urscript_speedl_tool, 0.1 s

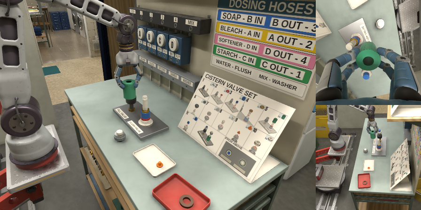R -129 383 877, 0 100 0, -98 0 -20, 38, tips 19 -27 146, 18 27 146, -18 27 146, -18 -28 146. Camera 621, 0 49 87, 100 0 0

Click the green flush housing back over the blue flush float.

speedl(in_tool([0.021, -0.169, -0.036, 0.00, -0.01, -0.04]), a=5)
rq_move(208)
set_thumb([0.000, 0.000, 0.000])
set_index([0.000, 0.000, 0.000])
set_middle([0.000, 0.000, 0.000])
set_ring([0.000, 0.000, 0.000])
